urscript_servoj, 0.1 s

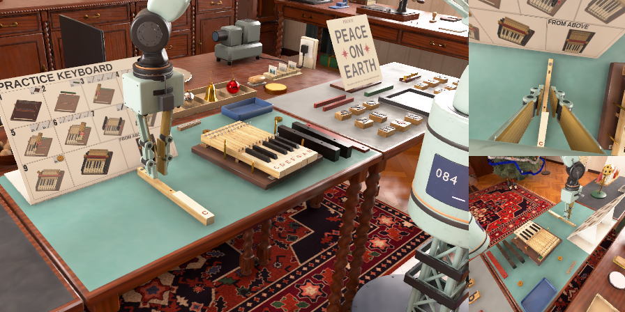R joints 37 51 96 0 33 53, 685 -502 61, 0 0 -100, -100 2 0, 19. Torso joints 166. Base. Camera 1239 386 624, -60 -66 -45, -75 66 3
servoj([0.6542, 0.8861, 1.6841, 0.0019, 0.5679, 0.9320])
rq_move(228)
set_torso([0.166])
set_base([0.000, 0.000, 0.0000])

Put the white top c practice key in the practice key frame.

servoj([0.6542, 0.9018, 1.6856, 0.0019, 0.5501, 0.9232])
set_base([0.000, 0.000, 0.0001])
